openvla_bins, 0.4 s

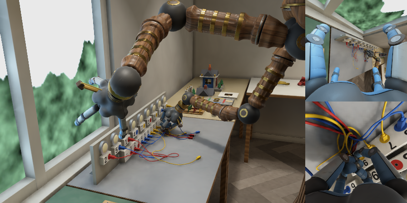R 61 174 1894, -57 68 46, -73 -68 10, 0, tips 0 18 152, 9 -5 171, 0 -24 110, -8 -3 172. L -160 24 1005, -32 27 91, -49 -87 8, 195, tips 0 110 179, 110 0 179, 0 -110 179, -110 0 179. Base. Camera 747, -3 -96 -29

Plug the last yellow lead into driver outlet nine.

114 125 132 128 128 128 0 128 128 126 129 128 128 128 128 128 128 128 128 128 128 128 128 128 128 255 128 128 128 128 128 128 128 128 128 128 128 128 128 128 128
